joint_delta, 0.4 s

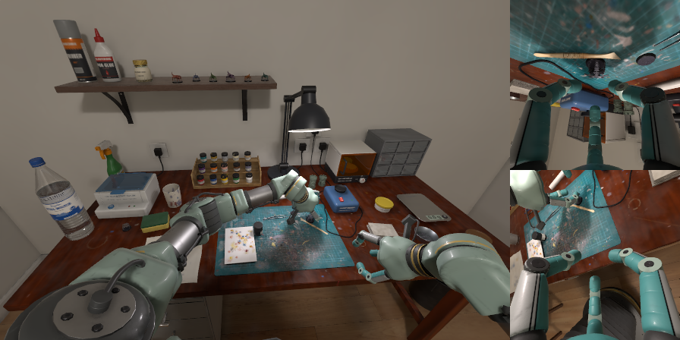R joints 58 16 -57 100 81 -87 -166, 554 72 885, 32 58 -75, -8 -77 -63, 46, tips 0 -31 147, 27 15 147, -26 15 146. L joints 55 38 -54 77 -152 69 129, 706 294 807, 62 -10 -78, -33 87 -36, 44, tips 0 31 146, 26 -15 147, -26 -15 146. Torso joints 315. Camera 95 60 1372, 64 56 -53, 65 -76 0

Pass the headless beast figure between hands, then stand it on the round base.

R500500500499500501499500t500500500i501501500m500500500 L498603490691488583566501t500500500i500500500m500500500
